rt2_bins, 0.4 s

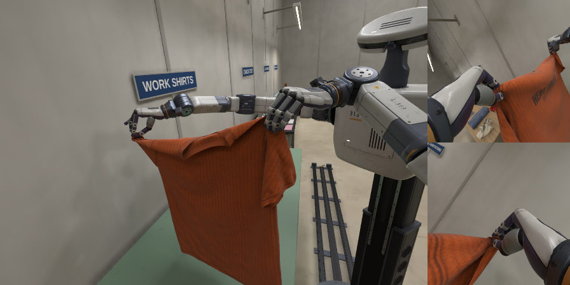R 853 -384 615, 67 -5 -74, 74 -5 67, 0, tips 15 31 123, 21 45 124, 3 43 124, -12 47 121, -28 87 110. L 513 5 660, 64 -24 -72, -74 1 -67, 0, tips 15 -41 125, 22 -51 126, 5 -50 126, -12 -47 122, -27 -49 109. Base. Camera 804 400 795, -31 -89 -33, -93 36 -11

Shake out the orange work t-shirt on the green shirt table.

0 135 120 101 127 121 126 255 128 128 128 128 128 128 128 128 128 128 128 128 128 128 128 125 108 101 130 138 127 255 128 128 128 128 128 128 128 128 128 128 128 128 128 128 128 128 128 128
